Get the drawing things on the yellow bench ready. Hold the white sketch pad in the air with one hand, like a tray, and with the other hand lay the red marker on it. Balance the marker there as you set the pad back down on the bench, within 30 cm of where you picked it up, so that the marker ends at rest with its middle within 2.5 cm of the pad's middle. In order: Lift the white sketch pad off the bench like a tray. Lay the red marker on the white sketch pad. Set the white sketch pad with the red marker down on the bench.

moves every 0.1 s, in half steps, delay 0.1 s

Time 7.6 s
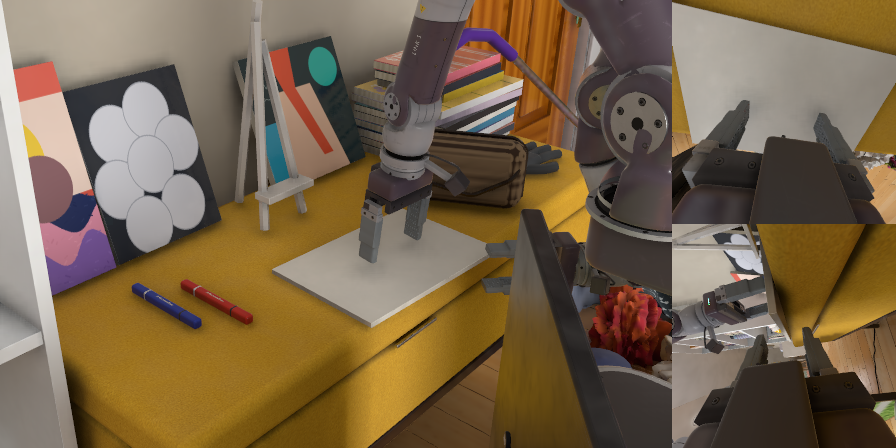C527 R561650513401500490500600500051e601585525 L525644517492599507569500572094e547524489

L500506500
L500522500499502498500
L498532501
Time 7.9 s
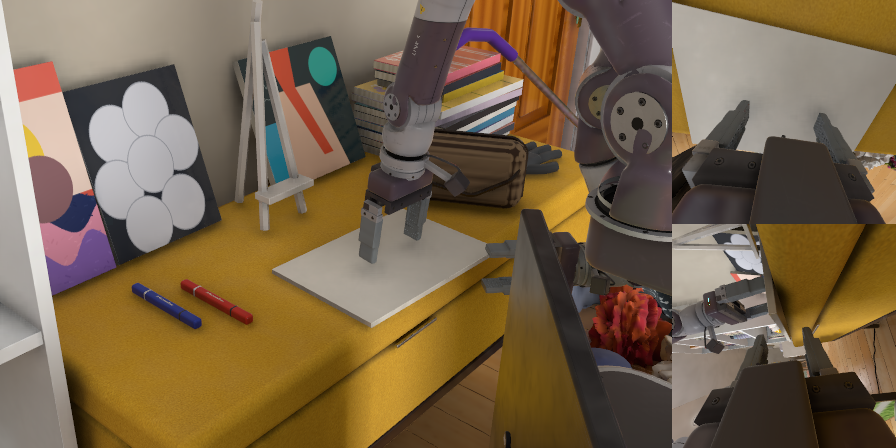C527 R561650513400500490500600500051e601585525 L525645517493599507570500572094e546525490

L498530501
L500522500
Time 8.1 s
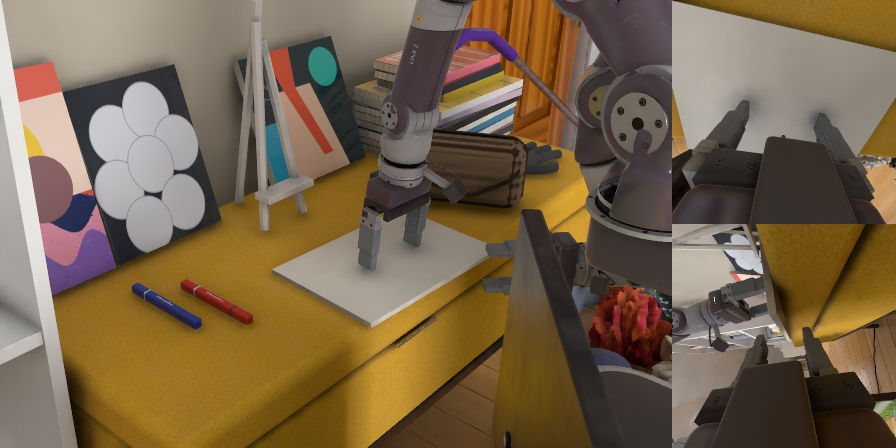C527 R561650513400500490500600500051e601585525 L524648517494600507570500571094e545528490

hold
L502512499
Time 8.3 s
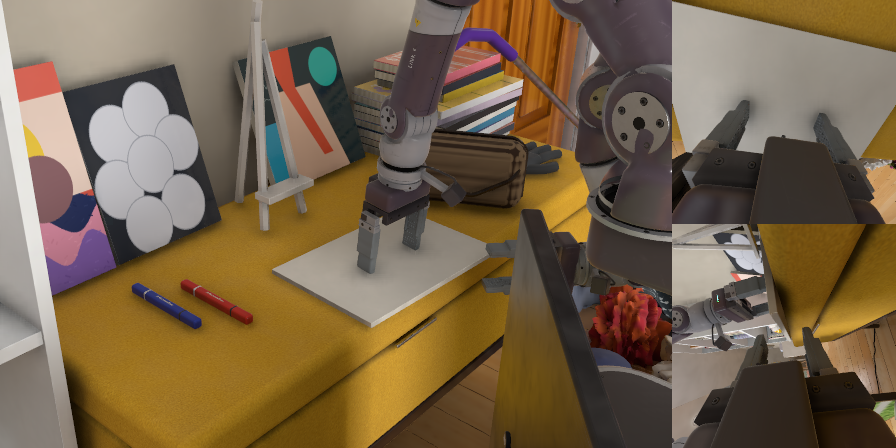C527 R561650512401500490500600500051e601585525 L524648517493600507570500571094e545528491

L502508499
L503506497
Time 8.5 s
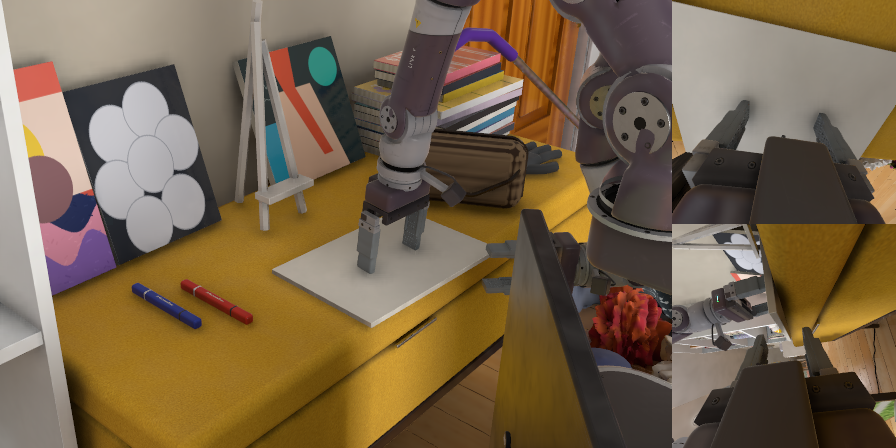C527 R561650513401500490500600500051e601585525 L524648517494600507570500571094e545528490

L508506492501500502500
L517506485
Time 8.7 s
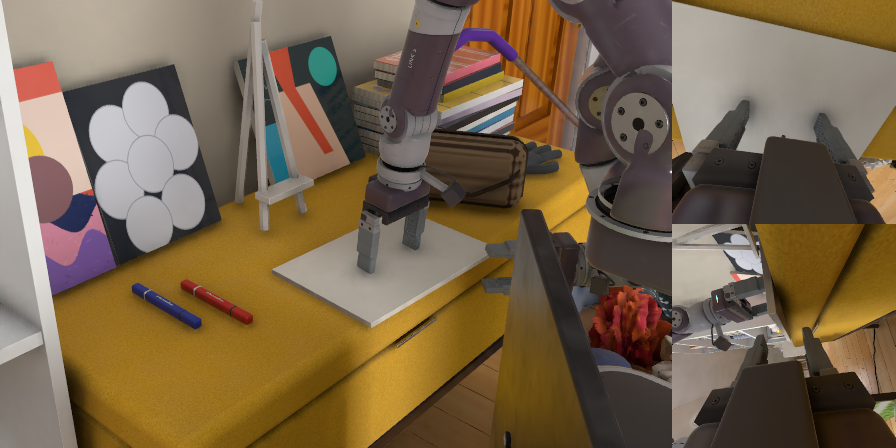C527 R561650513400500490500600500051e601585525 L524648517493600507570500571094e545527490

L528506473
L533504468
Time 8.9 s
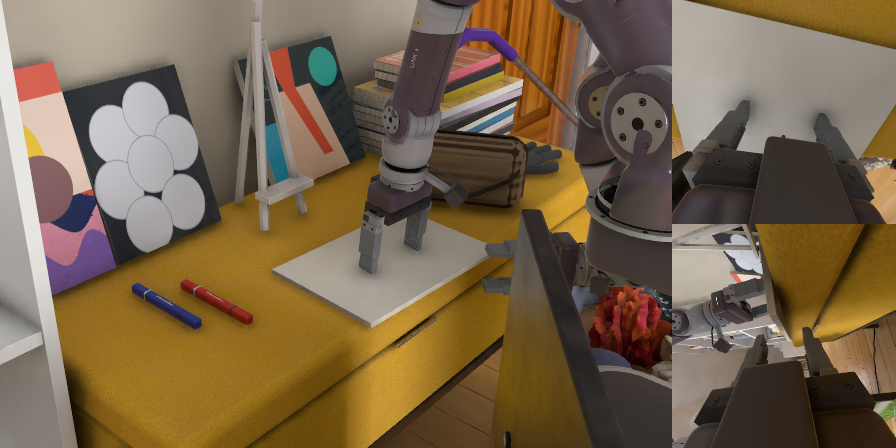C527 R561650513400500490500600500051e601585525 L527648515493599507570500571094e546526490

L527504472
L515504481
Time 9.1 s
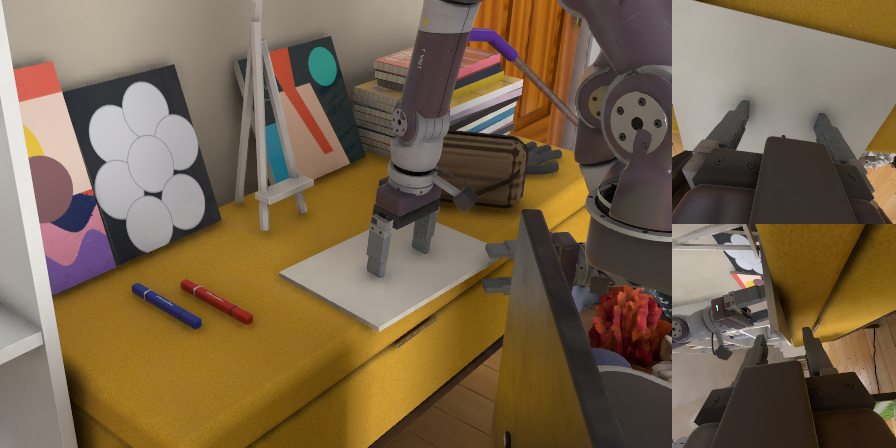C527 R561650513400500490500600500051e601585525 L529648513493599507570500571094e547526489

L509506489
hold
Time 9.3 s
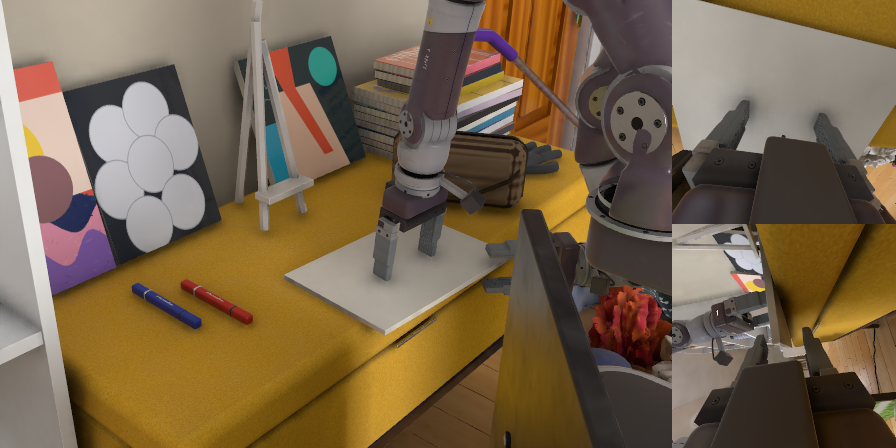C527 R561650513400500490500600500051e601585525 L530648512493599507570500571094e548525489

hold
R492496508500502500494 L495490491
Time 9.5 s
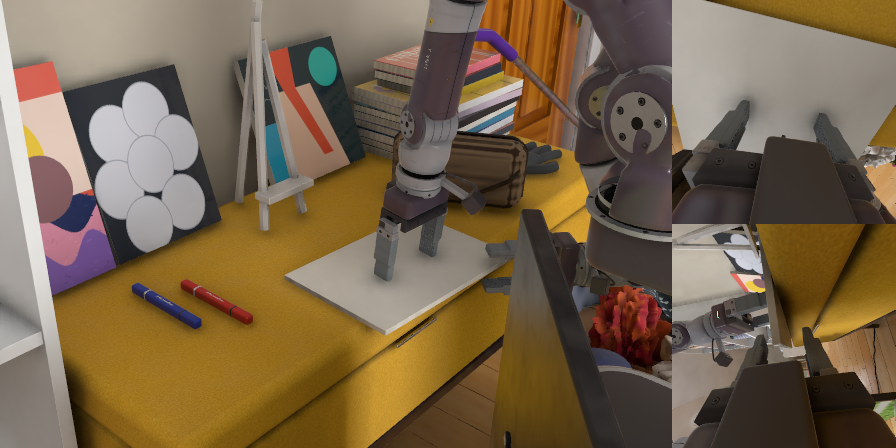C527 R561650513401500490500600500051e601585525 L530648512493599507570500571094e548525489

R484494517501502502489 L484474488498500499493
R479492520 L456452485500500500500
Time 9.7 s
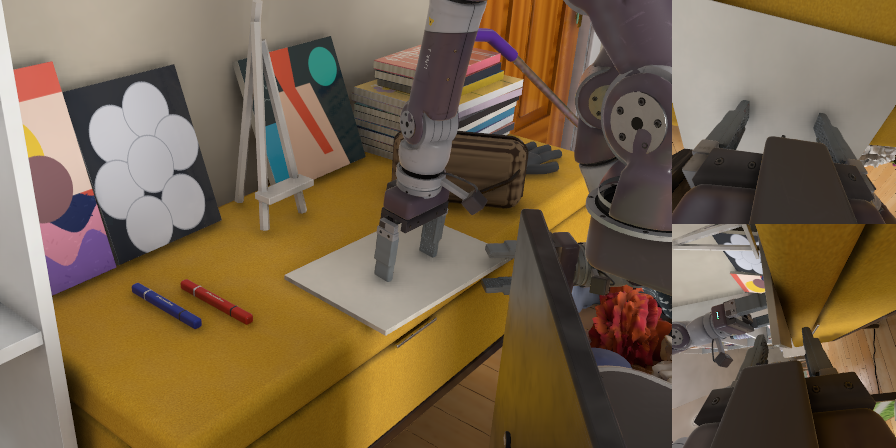C527 R559650514400500491500600500040e600584526 L529646511493600507570500571092e547523488

R481494520502500499490 L435446477500500500487
R489496511 L412462468500498500500
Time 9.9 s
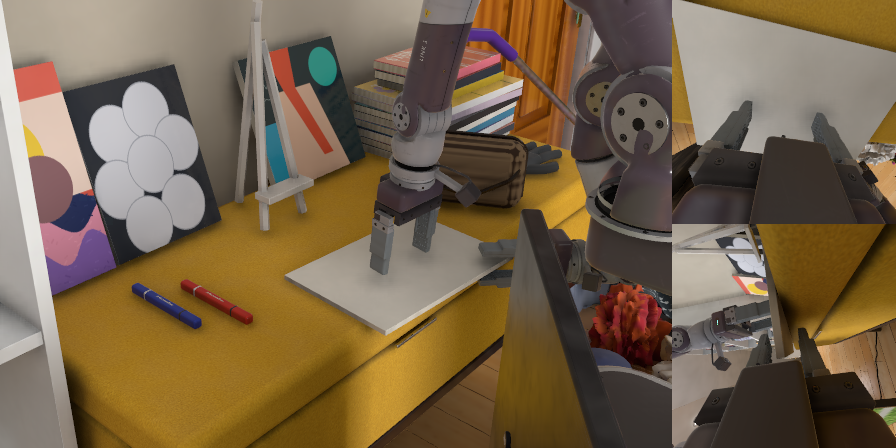C527 R558649516400499491499600500030e600583528 L525642509493600507570500571079e544519483

R497498505500500500490 L399486464498498501493
L392500462498496501500
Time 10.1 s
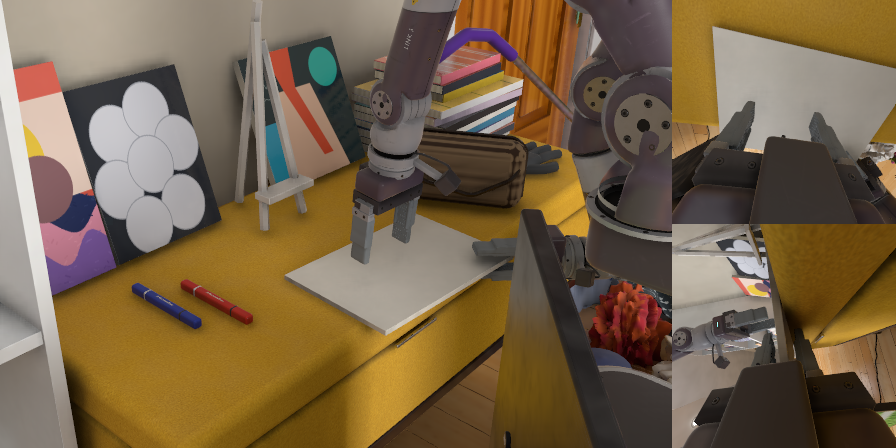C527 R557649517400500491500600500020e600583529 L515639506494600507570500572072e539520479

R500498500500500500493 L392502462501496502492
L392502462501496502500
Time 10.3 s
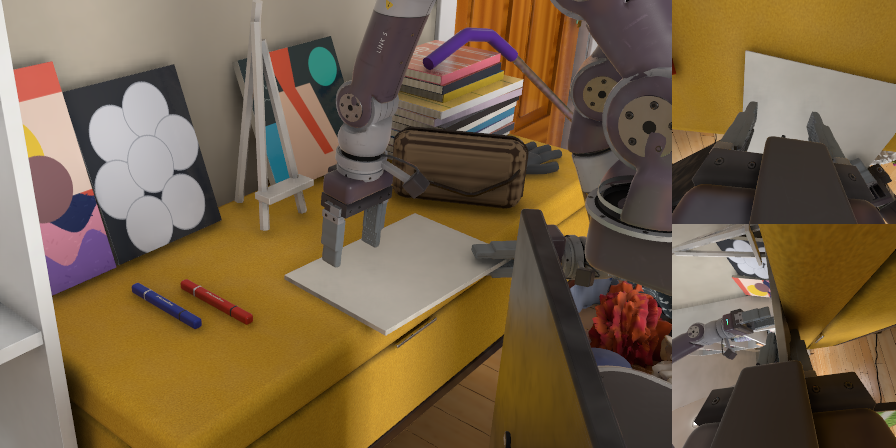C527 R557649517400500491500600500013e600583529 L504639502494600507569500573064e533522475

R500498500500500500487 L392502462499496502493
L390502462
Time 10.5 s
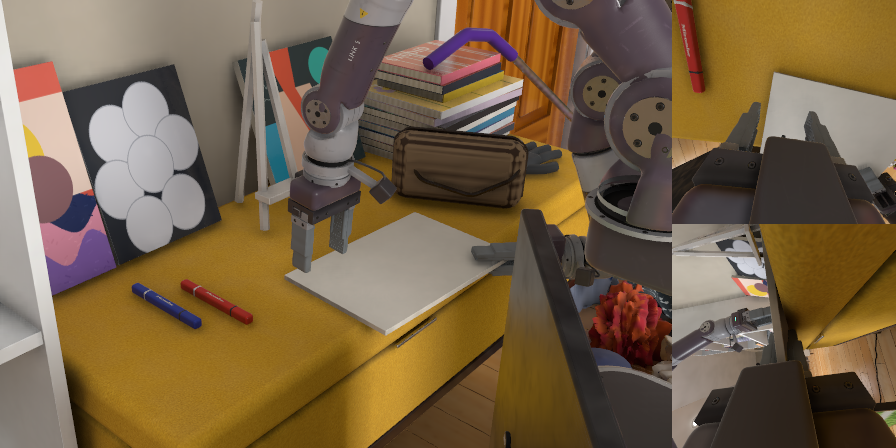C527 R557649517400500491500600500012e600583529 L492639498494600507568499573057e527525472

L392502462499498502494
L394506461
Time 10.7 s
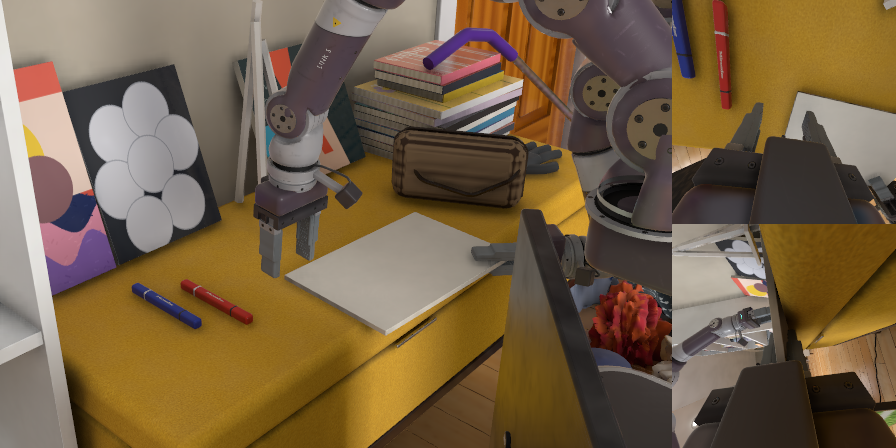C527 R557649517400501491501600500012e600582529 L481640494494600506567500574051e522530469

L400510463499498502500
L424510474
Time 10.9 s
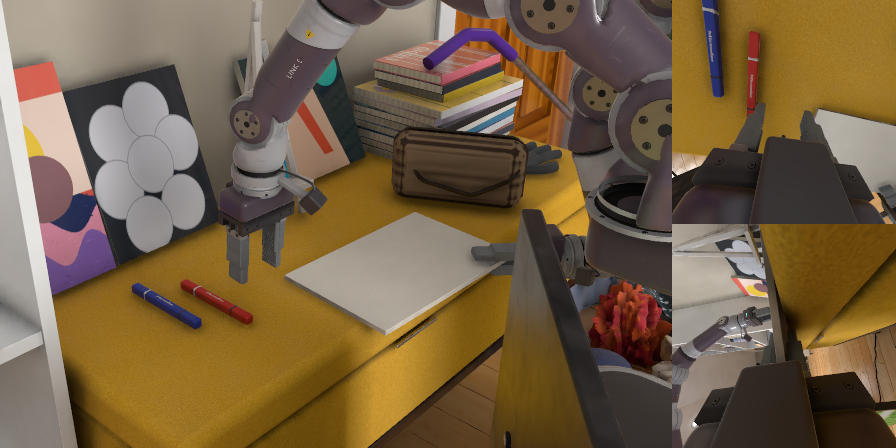C527 R557649517400501491501600500012e600582529 L470641490494600506567500574051e517535466

L450506483
L475502491
